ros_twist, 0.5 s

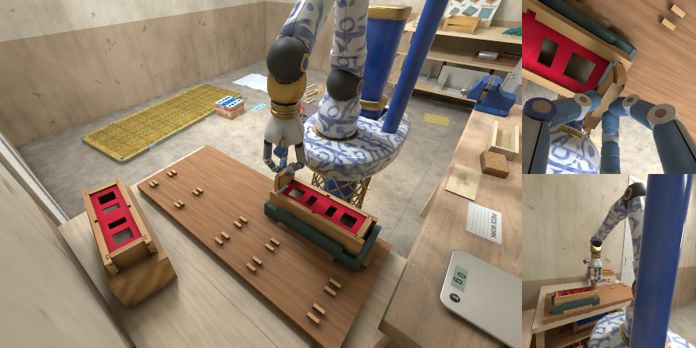R 438 43 162, -2 1 -100, 0 -100 -1, 5, tips 0 -17 145, 4 5 144, -6 5 142. Base. Camera 824 308 544, -57 -50 -65, -65 76 -1

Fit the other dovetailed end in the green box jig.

twist: {linear: {x: 0.001, y: 0.000, z: -0.023}, angular: {x: 0.00, y: 0.00, z: 0.00}}
gripper: {position: 0.015}
thumb: {thumb_x: 0.000, thumb_y: 0.000, thumb_z: 0.000}
index: {index_x: 0.000, index_y: 0.000, index_z: 0.000}
middle: {middle_x: 0.000, middle_y: 0.000, middle_z: 0.000}
cmd_vel: {linear: {x: 0.000, y: 0.000}, angular: {z: 0.000}}
